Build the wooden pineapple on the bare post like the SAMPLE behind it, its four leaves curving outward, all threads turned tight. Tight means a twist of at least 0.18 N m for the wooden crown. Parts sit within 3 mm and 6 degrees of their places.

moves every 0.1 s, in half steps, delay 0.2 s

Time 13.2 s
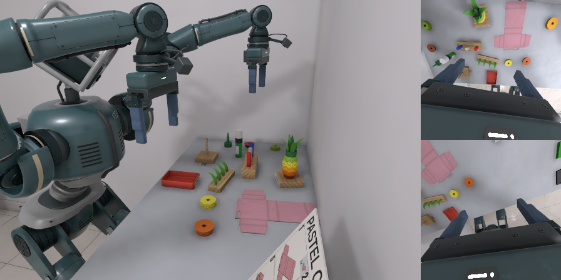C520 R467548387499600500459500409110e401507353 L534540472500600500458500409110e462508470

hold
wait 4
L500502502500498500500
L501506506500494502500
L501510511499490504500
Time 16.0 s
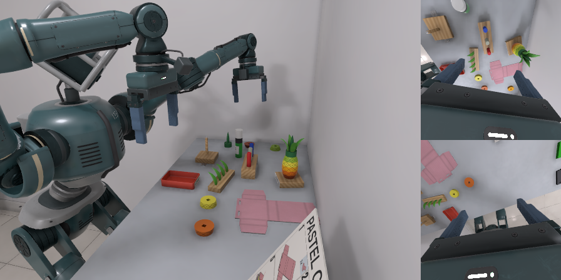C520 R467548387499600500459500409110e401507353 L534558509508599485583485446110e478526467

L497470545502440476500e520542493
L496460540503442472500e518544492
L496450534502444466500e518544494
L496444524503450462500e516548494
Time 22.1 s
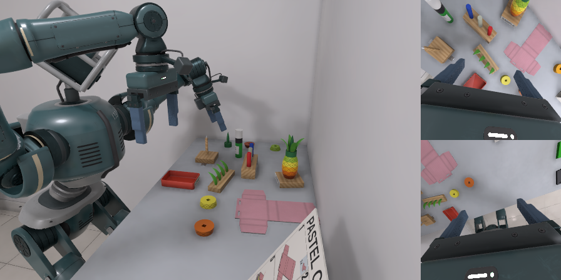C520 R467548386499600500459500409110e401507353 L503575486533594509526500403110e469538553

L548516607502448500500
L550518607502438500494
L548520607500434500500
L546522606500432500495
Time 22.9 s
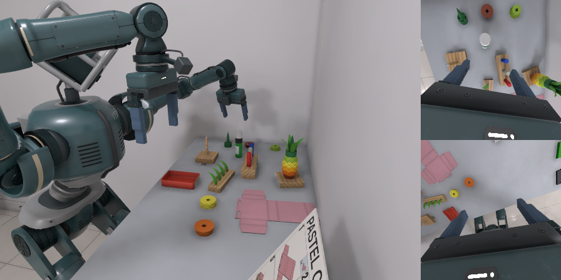C520 R467548387499600500459500409110e401507353 L522581528518594528584500445089e463554564

L545526602502430499500
L544534597500432500495
L541548594500432498500
L539560586502434499496
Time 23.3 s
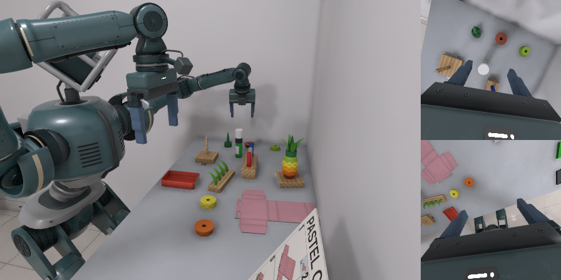C520 R467549387499600500459500409110e401507353 L532586550502594534600501492078e465553562

L534576572502444499500
L529588559502456499500e545524468
L521590540500472498500
L513586524500486498500
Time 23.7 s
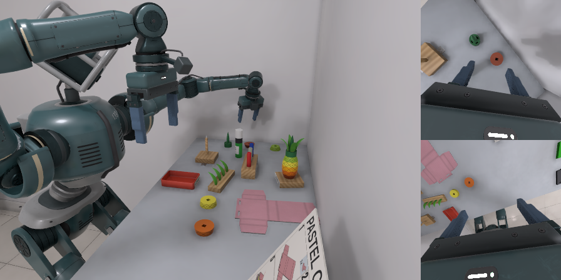C520 R467548387499600500459500409110e401507354 L539598568486594531593501538069e472552556

L508562508
L504540501
L502518499
hold
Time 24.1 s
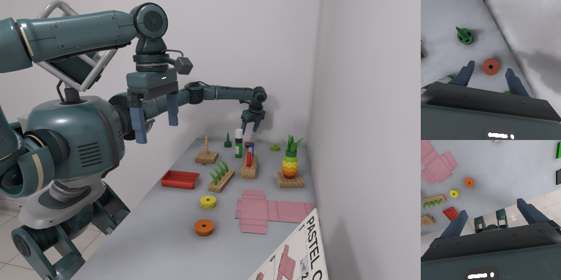C520 R467548387499600500459500409110e401507353 L542615574482594530587501550069e477558552

hold
hold
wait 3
L500508500
L502518500
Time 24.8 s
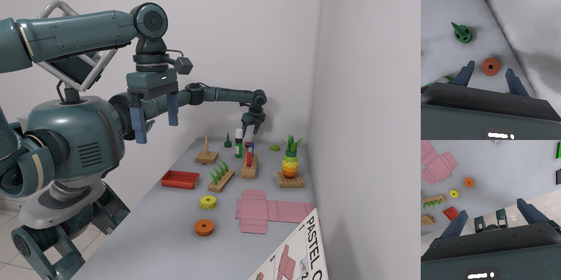C520 R467548387499600500459500409110e401507353 L543618574483594530587500550069e477559552

L504534501
L506546501500500498500
L504548501
L502542500
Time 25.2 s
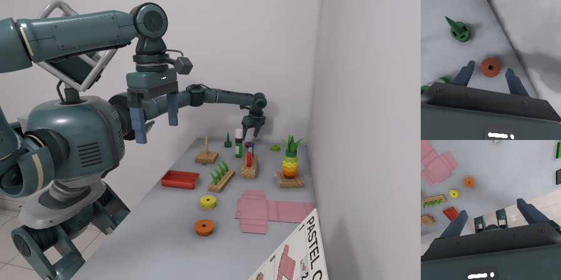C520 R467548387499600500459500409110e401507353 L543623574483594530587500550069e478560552

L502532499
L500522500
L500510500
hold
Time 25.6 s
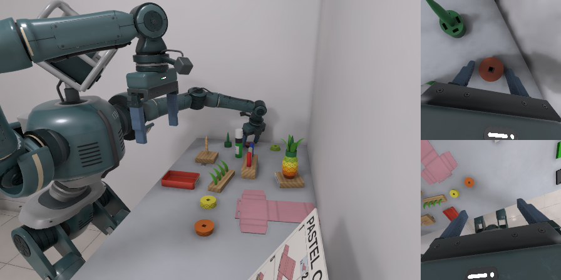C520 R467548387499600500459500409110e401507353 L544631574483594530587500550069e479563551

hold
L500500500500500500460
L500500500500500500460
L500500500500500500460
L500500500500500500460
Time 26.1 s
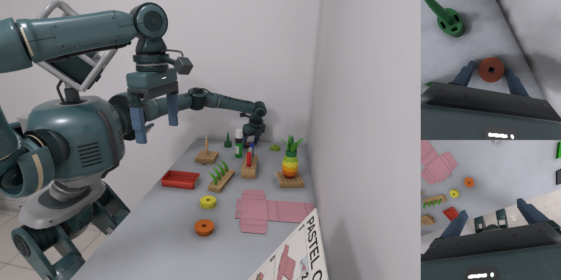C520 R467548387499600500459500409110e401507353 L544632574483594530587500550064e479564551

L500500500500500500490
L500500500500500500490
L500500500500500500490
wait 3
L500490500
L500474500
L496450499
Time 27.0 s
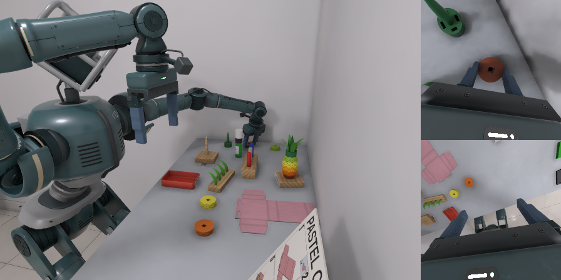C520 R467548387499600500459500409110e401507353 L544632574483594530587500550051e479564551

L492430500500502500500
L477414501500510500500
L462406503500518500500
L439416504500524500500
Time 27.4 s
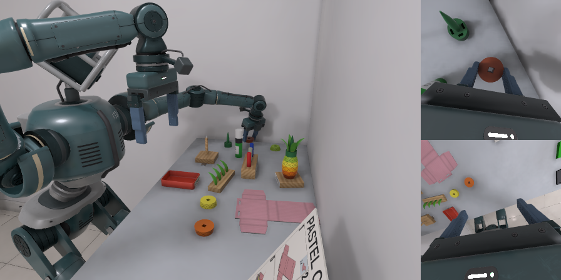C520 R467548387499600500459500409110e401507353 L543622574484594530587499549051e477561553

L421434503501528502500
L406456504501530502500
L403472501500530502500
L421484495500524502500
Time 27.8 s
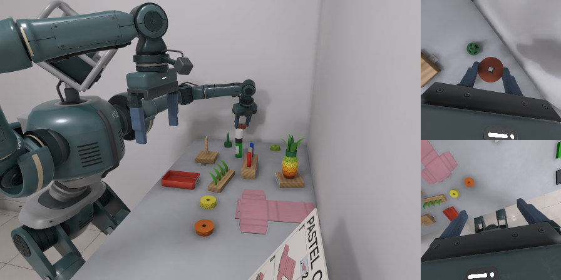C520 R467548387499600500459500409110e401507353 L531605575489594532594499534051e462562565

L445490488500516502500e452516521
L461494484501512502500e463490516
L463494485501512502500e464488514
L463492485500512500500e464494512
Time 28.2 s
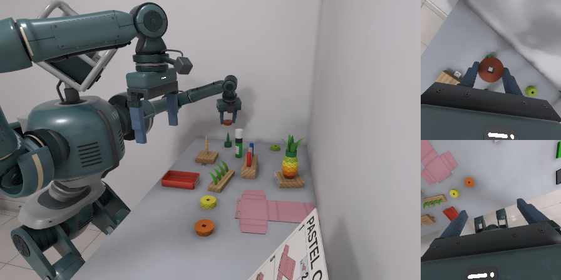C520 R467548387499600500459500409110e401507353 L515600574495594534599499517051e448571572

L452488468500518500500e458494512
L440484442500526500500e452486513
Re500500498 L438482419500528500500e459478508
Re500504498 L443484408498528501500e474474504
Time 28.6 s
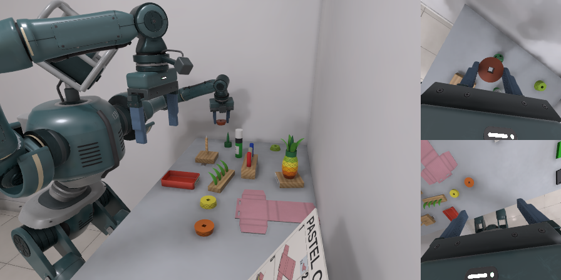C520 R467548387499600500459500409110e401507353 L506599569499594535600499506051e439569575

L452490412498520501500e492476500
L458494420500512502500e502476499
L471500441500506502500e509480498
L482508463e507486498
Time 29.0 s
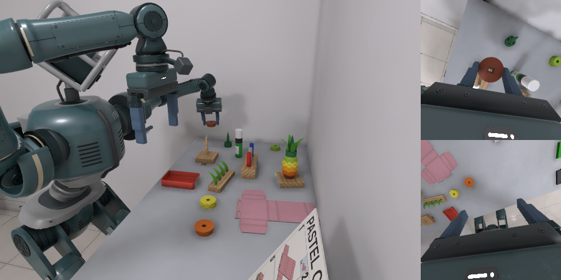C520 R467548387499600500459500409110e401507353 L494595552506594535599499487051e433564576

L492508482
hold
L500500498498500500500
hold
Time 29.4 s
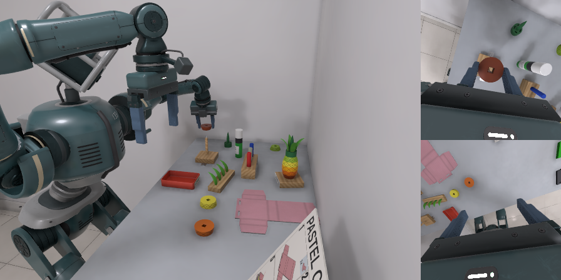C520 R467548387499600500459500409110e401507353 L489596543506594535599500484051e434561576

L500500500
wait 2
L500506492
L498514485
L496520483502502500500e504488499
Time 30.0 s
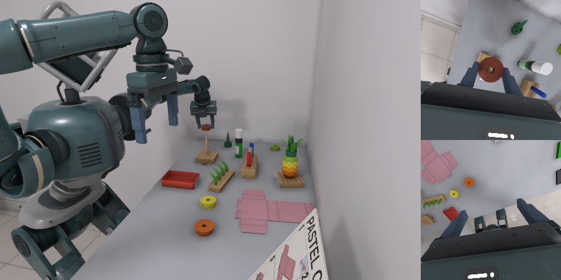C520 R467548387499600500459500409110e401507353 L489596543506594534599500484051e434561576

L498524485e502482499
L498528491500502500500e497478497
L500530498500502500500
L500528500500502500500
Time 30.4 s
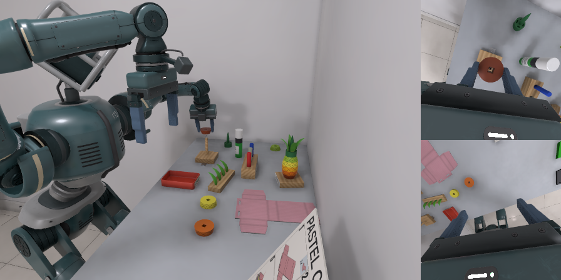C520 R467548387499600500459500409110e401507353 L489600539506594535599500484051e435559576

L500530500
L498538500
L498548500
L498558500
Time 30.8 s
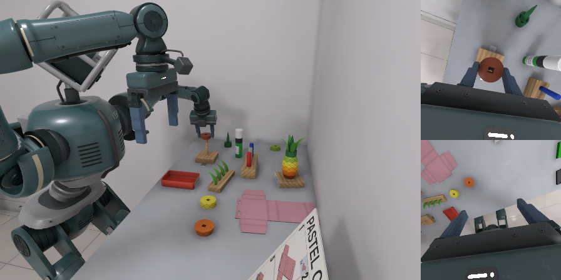C520 R467548387499600500459500409110e401507353 L489606539507594535598500483051e434557576

L499566498
L499562498
L499552498
L499538498
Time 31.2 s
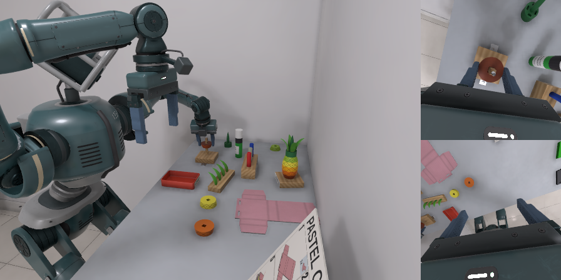C520 R467548387499600500459500409110e401507353 L489618539507593535598499483051e435556575

L499524498
L499512498
hold
hold
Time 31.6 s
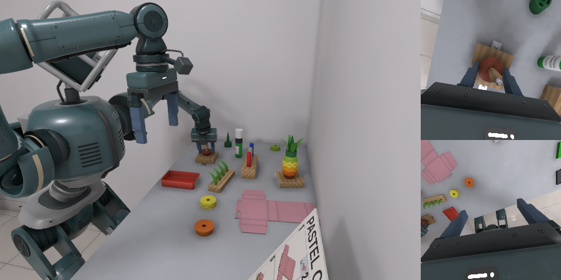C520 R467548387499600500459500409110e401507353 L489626539507593535598500483051e437556575

hold
hold
L499504498500500502513
hold
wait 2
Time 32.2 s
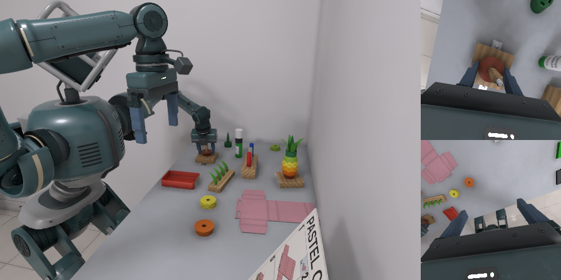C520 R467548387499600500459500409110e401507353 L489627539506594535598500483057e437556575

L500492500
L500482500
L500464498
L499444494
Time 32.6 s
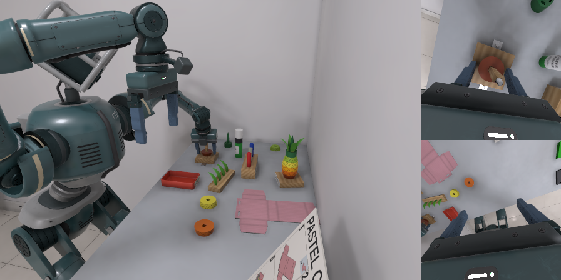C520 R467548387499600500459500409110e401507353 L489626539506594535599500483064e437556575

L500432475498504500500
L499432446498508500500
L502444418496516501500
L503462398493524502500
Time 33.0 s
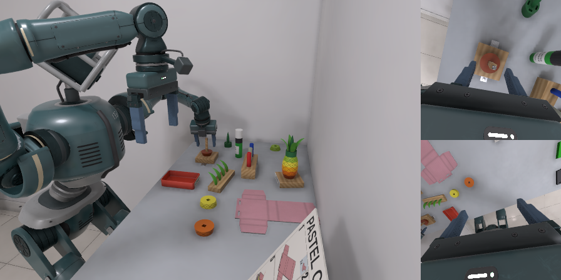C520 R467548387499600500459500409110e401507353 L489614535507594534598500481064e436557575

L503482389493532502503
L502494385491540504500
L501502387490542506500
L499506386490544506500e594532435
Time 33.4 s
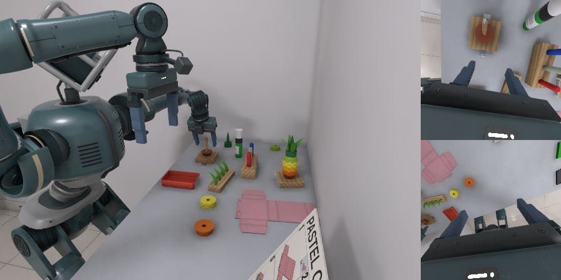C520 R467548387499600500459500409110e401507353 L489607514512595528592500462067e454564570

L499508386490544508500
L500508385490544508500e581514423
Re498498501 L498510384490546508503e571496421
L499508388492544508500e561476420
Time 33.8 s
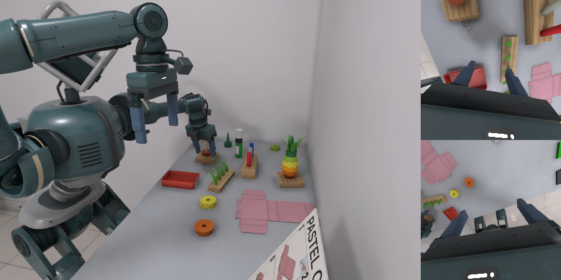C520 R467548387499600500459500409110e401507353 L489608490514598517575500434067e474571556

L499508386492544508500e556476417
L499510388493544511500
L499508388493544511500
L497508388493544511500
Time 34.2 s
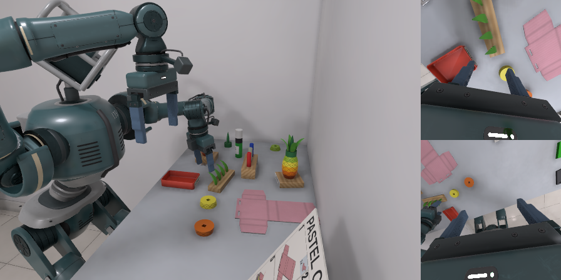C520 R467549387499600500459500409110e401506353 L489609466512599507550500413070e488569538

L497508388496544509503
L496510390498544510500
L498512390498538510500
L498514390498528508500
